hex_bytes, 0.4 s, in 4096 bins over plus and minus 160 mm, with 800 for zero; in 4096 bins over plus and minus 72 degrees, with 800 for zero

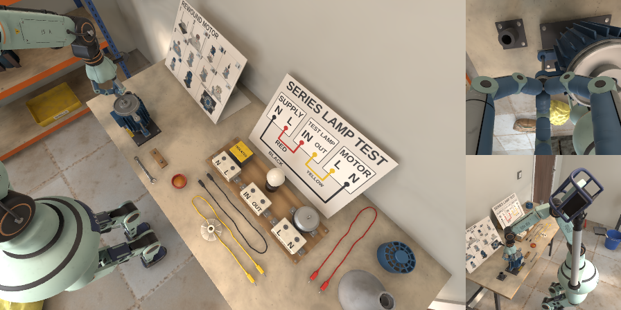R -430 709 594, 1 100 0, 5 0 -100, 4, tips 0 -10 132, 9 5 133, -9 5 133. Base. Camera 865, 0 90 43, 100 0 0

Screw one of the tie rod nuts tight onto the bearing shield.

8077F6801804802542E9980078A82E89284C84777883E847800800800
